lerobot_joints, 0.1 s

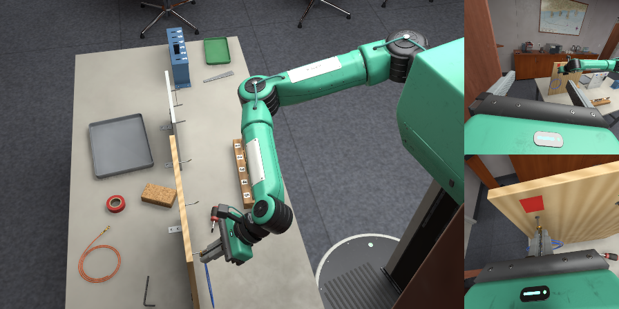R joints 77 18 -85 89 -151 87 87, 744 -55 326, 72 -20 -67, -26 -96 0, 4. L joints 4 33 51 140 -87 78 -15, 415 384 562, 83 -55 -7, -56 -83 -8, 110. Torso joints 797. Base. Camera 915 450 1348, -28 -58 -77, -90 43 0
{"right_j1.pos": 76.5, "right_j2.pos": 18.3, "right_j3.pos": -85.0, "right_j4.pos": 88.8, "right_j5.pos": -150.8, "right_j6.pos": 86.6, "right_j7.pos": 86.7, "right_grip.pos": 3, "left_j1.pos": 4.1, "left_j2.pos": 33.2, "left_j3.pos": 51.5, "left_j4.pos": 140.5, "left_j5.pos": -87.2, "left_j6.pos": 77.7, "left_j7.pos": -15.5, "left_grip.pos": 100, "t1.pos": 796.9, "forward.pos": 0.0, "left.pos": 0.0, "turn_left.pos": 0.0}

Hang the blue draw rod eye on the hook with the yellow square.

{"right_j1.pos": 76.9, "right_j2.pos": 18.1, "right_j3.pos": -82.5, "right_j4.pos": 88.1, "right_j5.pos": -144.5, "right_j6.pos": 88.1, "right_j7.pos": 83.9, "right_grip.pos": 0, "left_j1.pos": 4.1, "left_j2.pos": 33.3, "left_j3.pos": 51.5, "left_j4.pos": 140.5, "left_j5.pos": -87.2, "left_j6.pos": 77.7, "left_j7.pos": -15.4, "left_grip.pos": 100, "t1.pos": 796.7, "forward.pos": 0.0, "left.pos": -0.1, "turn_left.pos": 0.0}
